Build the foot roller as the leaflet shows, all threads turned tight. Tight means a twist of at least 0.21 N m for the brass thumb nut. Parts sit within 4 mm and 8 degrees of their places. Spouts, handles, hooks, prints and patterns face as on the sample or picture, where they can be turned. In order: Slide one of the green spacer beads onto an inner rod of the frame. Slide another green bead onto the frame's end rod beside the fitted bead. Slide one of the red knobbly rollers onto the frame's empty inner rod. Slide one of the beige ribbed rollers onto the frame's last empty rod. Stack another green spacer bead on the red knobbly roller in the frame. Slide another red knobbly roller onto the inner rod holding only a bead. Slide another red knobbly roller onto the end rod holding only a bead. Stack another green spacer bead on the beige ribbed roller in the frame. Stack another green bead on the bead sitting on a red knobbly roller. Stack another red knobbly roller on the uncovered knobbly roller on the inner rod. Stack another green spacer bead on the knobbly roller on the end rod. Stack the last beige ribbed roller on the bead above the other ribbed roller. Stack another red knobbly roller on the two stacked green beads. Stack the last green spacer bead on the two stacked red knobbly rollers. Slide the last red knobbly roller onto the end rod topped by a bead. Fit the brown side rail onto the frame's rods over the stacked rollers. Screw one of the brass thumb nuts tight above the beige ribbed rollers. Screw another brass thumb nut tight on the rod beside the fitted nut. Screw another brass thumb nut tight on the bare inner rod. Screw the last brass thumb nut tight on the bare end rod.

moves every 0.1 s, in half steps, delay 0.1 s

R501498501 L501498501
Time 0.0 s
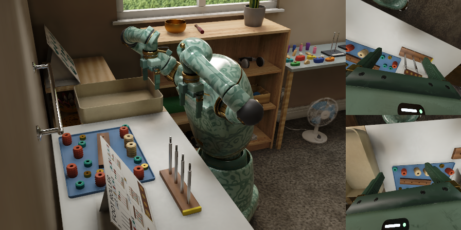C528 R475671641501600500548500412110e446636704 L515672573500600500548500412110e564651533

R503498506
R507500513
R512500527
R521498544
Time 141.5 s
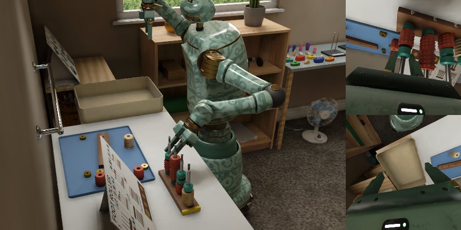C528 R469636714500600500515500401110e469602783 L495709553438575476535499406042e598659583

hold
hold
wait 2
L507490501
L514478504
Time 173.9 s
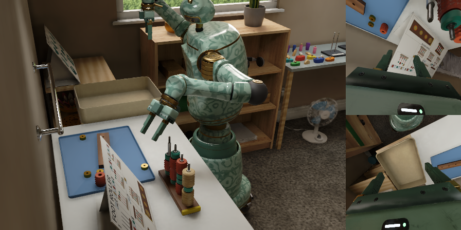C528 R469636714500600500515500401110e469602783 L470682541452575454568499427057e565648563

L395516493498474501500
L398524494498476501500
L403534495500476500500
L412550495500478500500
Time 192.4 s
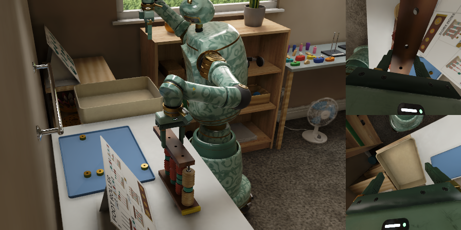C528 R469636714500600500515500401110e469603783 L500683529500600499406500465055e559650561

L524514510
L511516503
L504514500
L501510502
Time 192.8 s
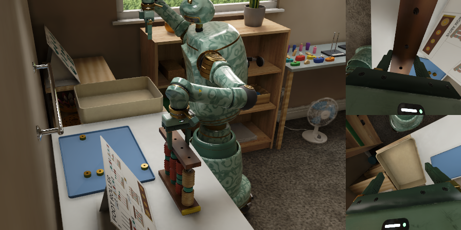C528 R469636714500600500515500401110e469603783 L504686531501600500406501465055e565651563

L501508502
L500512500
L502518499
L501522502
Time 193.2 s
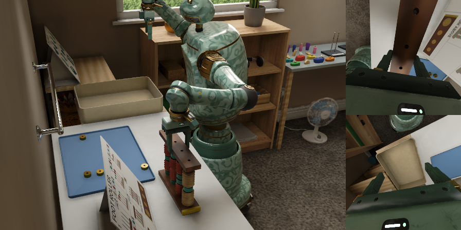C528 R469636714500600500515500401110e469603783 L504689531501600500406501465055e566652563

L501522502
L500516500
L502510499
hold
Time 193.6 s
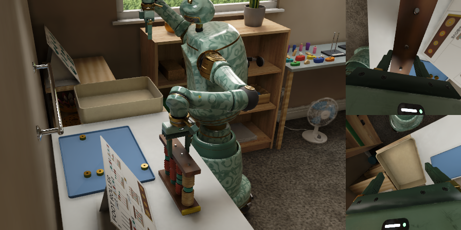C528 R469636714500600500515500401110e469603783 L504694531501600500406501465055e567652563

hold
hold
L501498502500500500511
hold
hold
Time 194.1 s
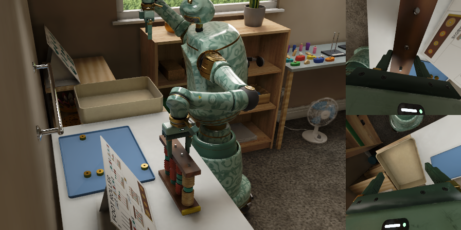C528 R469636714500600500515500401110e469603783 L504694531501600500406501465067e567653563

L500500500
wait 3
L501488502
L500472500498500501497
L493450499500496500500
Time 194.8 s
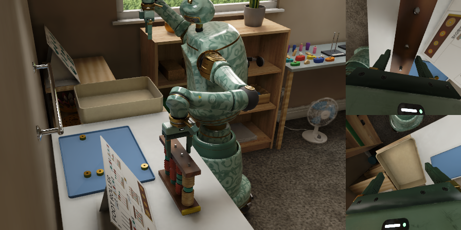C528 R469636714500600500515500401110e469603783 L504693531501600500406501465066e567652563

L481438499500488500490
L449456495500468500500
L415486493499446498493
L397508501499436498500
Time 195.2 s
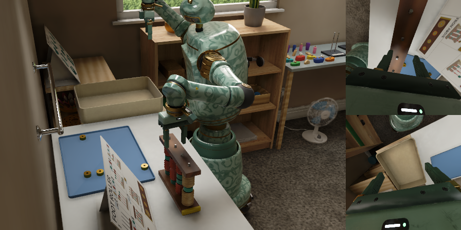C528 R469636714500600500515500401110e469603783 L496683530501600500414500449048e555648561

L393518510500432500497
L397520522498430501500e416488497
L400520531498432501500e419486502
L402518542498434501500
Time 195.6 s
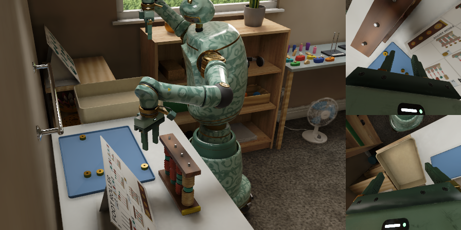C528 R469636714500600500515500401110e469602783 L474687533502600500450501414045e536646560

L404520545498434501500
L404522550498434501500
L409522550499434503500
L410530549499436503500
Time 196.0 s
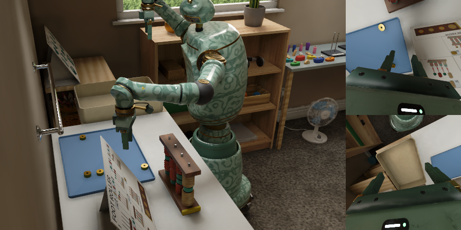C528 R469636714500600500515500401110e469602783 L453691543502600500497500400045e518646564

L413540545500440500500
L421554543500444500500
L429568538498450501500
L443582530499460503500
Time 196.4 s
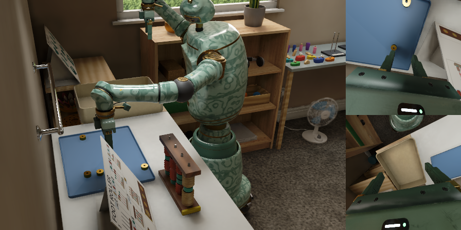C528 R469636714500600500515500401110e469602783 L435702553502600500540499408045e501648572

L457592522499470503500
L475590512498482501500
L487580505498490501500e479530519
L496556500
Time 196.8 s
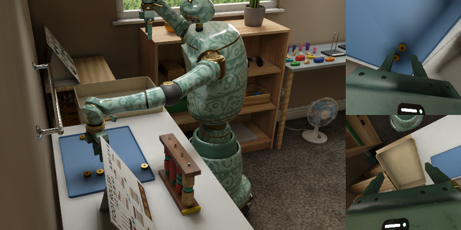C528 R469636714500600500515500401110e469603783 L426721557502600500557499418045e493656578

L497532499
L502514499
hold
hold
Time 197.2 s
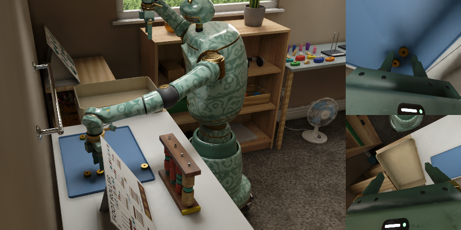C528 R469636714500600500515500401110e469603783 L426727557502600500558499419045e493658579

L500498500
hold
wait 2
L502508499
L502518499501500502500
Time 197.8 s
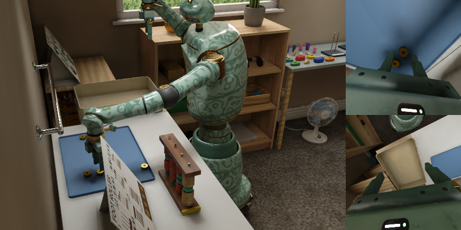C528 R469636714500600500515500401110e469603783 L426728557502600500558499418045e493659579

L500528500
L500532500
L500526500
L500514500
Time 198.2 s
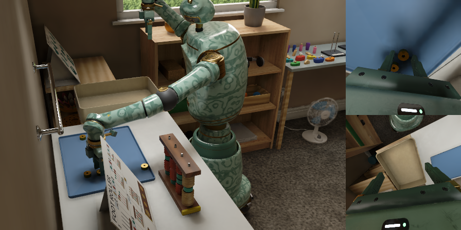C528 R469636714500600500515500401110e469603783 L426734557501600500558500418045e491662581

hold
hold
L500500500500500500460
L500500500500500500460
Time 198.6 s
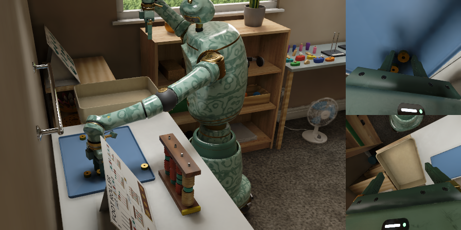C528 R469636714500600500515500401110e469603783 L426735557501600500558500418045e491663581

L501500502500500500463
hold
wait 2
L502488499
L503472501498498501500
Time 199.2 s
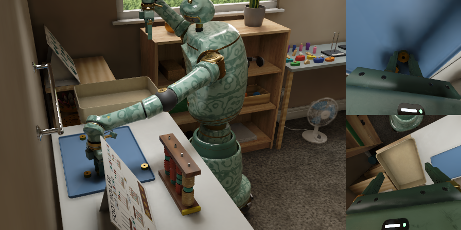C528 R469636714500600500515500401110e469603783 L426735557501600500558500418028e491662581

L504448500
L510428497499496503500
L527414487497488506500
L546414476494478510500
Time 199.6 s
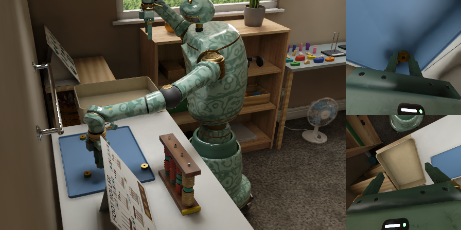C528 R469636714500600500515500401110e469603783 L427723556499600499560500420028e495658577

L566428467494468515500
L581446461493462520500
L588456457495458524500
L590460456496456525500
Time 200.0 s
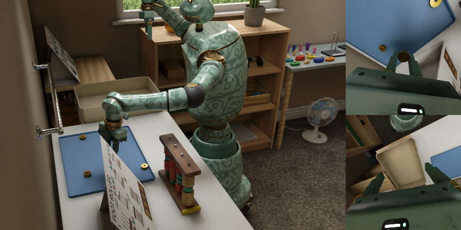C528 R469636714500600500515500401110e469603783 L442709549487599491578505437028e517650564

L590462456499456526500
L591462458500456528500
L590460460504456528500
L590456465509456525500
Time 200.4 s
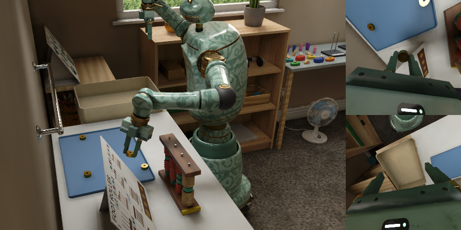C528 R469636714500600500515500401110e469603783 L464699539469594482592524470028e552650560

L590450472516452521500e597510516
L589446482524448514500e578512520
L583442497532446505500
L575440510538446494500
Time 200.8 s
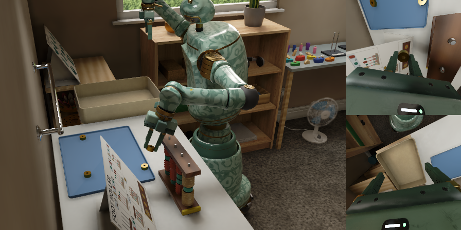C528 R469636714500600500515500401110e469603783 L481689535465592483593537505028e567651563

L564446512538448485500
L557456500534450479500
L560476468527450475500
L565492436519450477500
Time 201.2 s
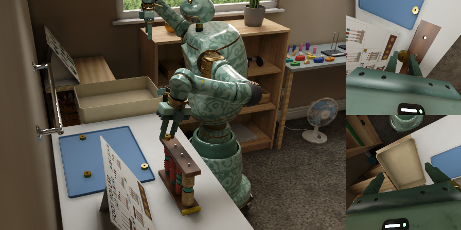C528 R469636714500600500515500401110e469603783 L495679535479598496585520549028e570648564

L566506417511454480500e477496492
L561512413505460481500
L553514419501466481500
L546512430500470484500
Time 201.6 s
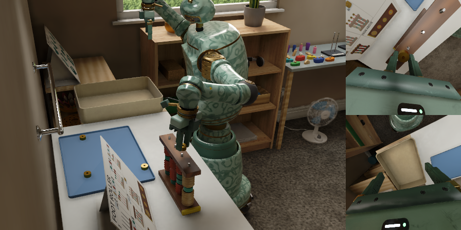C528 R469636714500600500515500401110e469602783 L509680518494600500566504575028e565646563

L531508450500480488500
L519504469499488494500
L508502486498494497500
hold
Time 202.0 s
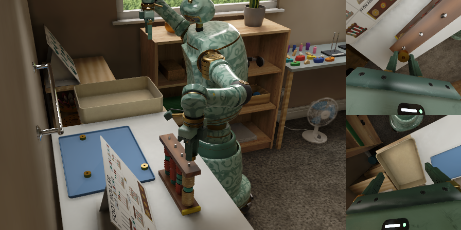C528 R469636714500600500515500401110e469602783 L515681508501600500554500584028e560646561

hold
hold
hold
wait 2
L499504503500492500500
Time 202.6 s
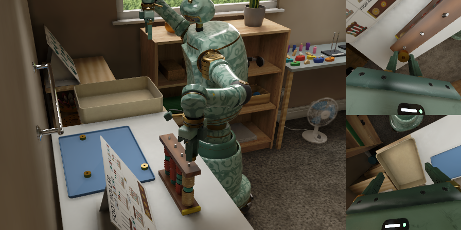C528 R469636714500600500515500401110e469602783 L515682508501600499554500584028e559646561

L496508505500482500500
L494512506500474500500
L492516507503470501500
L494518506501478502500
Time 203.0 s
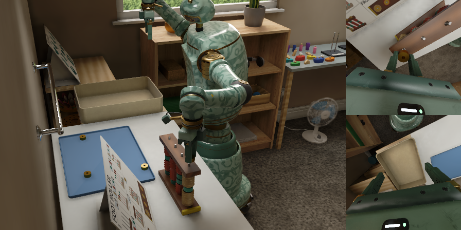C528 R469636714500600500515500401110e469602783 L514684509501600500541500591028e560646561

L497516502500488500500
L500512500
L501510502
L501510502
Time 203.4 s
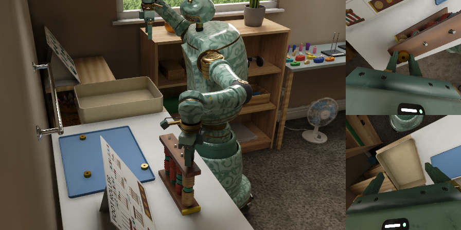C528 R469636714500600500515500401110e469602783 L513688509501600500533499594028e560646562

L500508500
hold
hold
hold
L500502500500544500500
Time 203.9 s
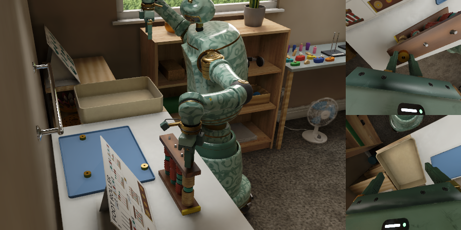C528 R469636714500600500515500401110e469602783 L513689509501600500534500594028e560646562

L500502500500590500500e499510498
L500502500500608500500
L500502500500610500500
L500502500500610500500
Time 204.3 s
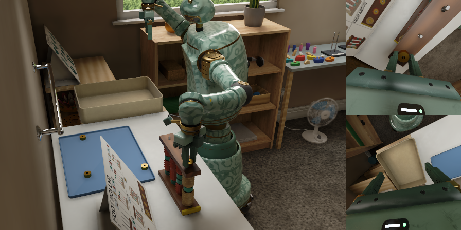C528 R469636714500600500515500401110e469602783 L513689509501600500576499565028e560647561

L500502500500610500500
L500502500500610500500
L500502500500610500500e499508498
L500502500500610500500
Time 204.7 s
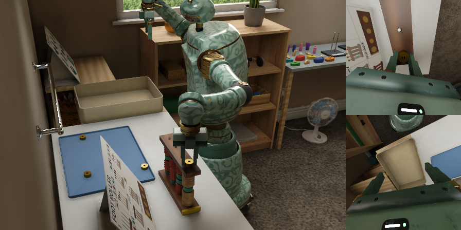C528 R469636714500600500515500401110e469602783 L513689509501600500599499489028e560647561

L500502500500610500500
L500502500500610500500
L500502500500610500500
L498502501500610500500e498508497
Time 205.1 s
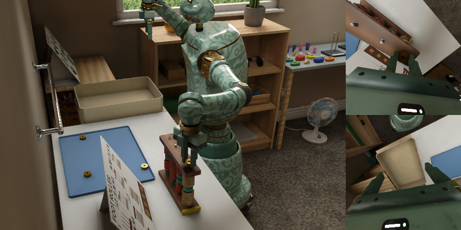C528 R469636714500600500515500401110e469602783 L513689509501600500560499420028e560648561

L498502501500610500500
L500502500500610500500
L500502500500610500500
L500502500500610500500
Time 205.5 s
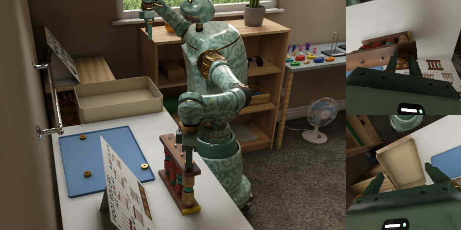C528 R469636714500600500515500401110e469603783 L513689509501600500483500401028e560649561

L500504500500610500500
L500504500500610500500e502508499
L501504502500610500500
L501504502500610500500
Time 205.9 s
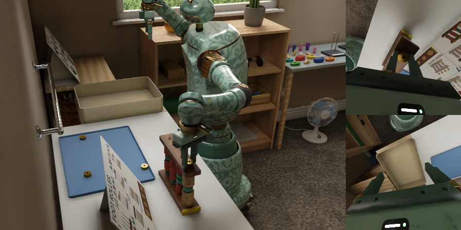C528 R469636714500600500515500401110e469603783 L513689510501600500417500445028e560650561

L501504502500610500500
Re500498500 L500504500500610500500e500510500
L500504500500610500500
L500504500500610500500
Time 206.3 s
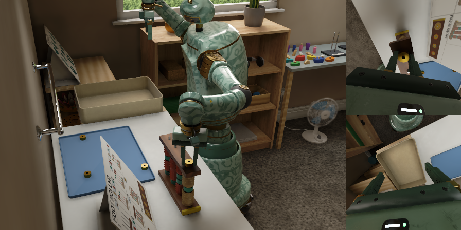C528 R469636714500600500515500401110e469602783 L513689510501600500405501532028e560652561

L500504500500610500500
L502504499500610500500
L502504499500602500500
L500504500500564500500
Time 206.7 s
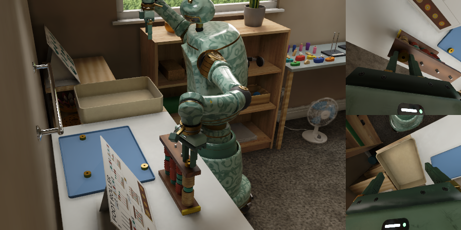C528 R469636714500600500515500401110e469603783 L513689510501600500458500591028e559652561

L500504500500524500500
hold
hold
L500504500500502500514
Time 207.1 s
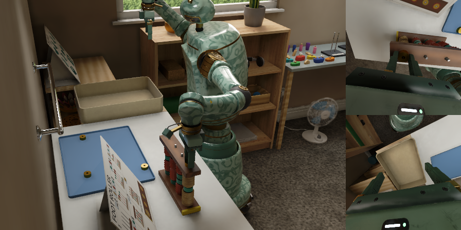C528 R469636714500600500515500401110e469603783 L513689510501600500476500597028e559652561

hold
L500502500500500500500
hold
L501498502500492500500
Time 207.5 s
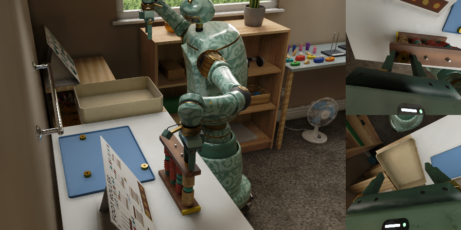C528 R469636714500600500515500401110e469602783 L513690509501600500477500597042e559652561

L501498502500456500500e501504502
L500498500500416500500
L500498500500396500500
L500498500500394500500
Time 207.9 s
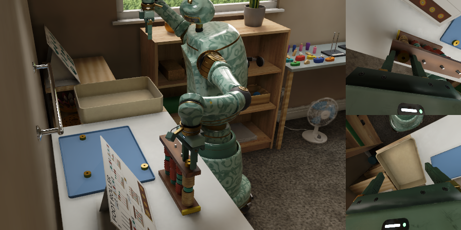C528 R469636714500600500515500401110e469603783 L513690509501600500438500579042e559652561

L503500501500394500500
Re498500501 L501500502500394500500e503502501
L500500500500392500500
L500498500500392500500
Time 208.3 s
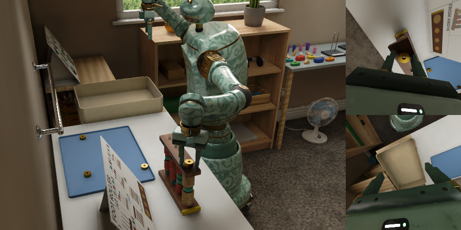C528 R469636714500600500515500401110e469603783 L513690510501600500402501521042e560651561

L500500500499392498500
L500498500500394500500
L500498500500394500500
L503500501500394500500e502500499
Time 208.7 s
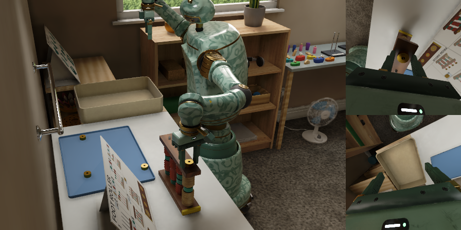C528 R469636714500600500515500401110e468603783 L513689509501600500424500435042e560650561

L501500502500392500500
L500498500500392500500
L500498500500394500500
L501498502500394500500
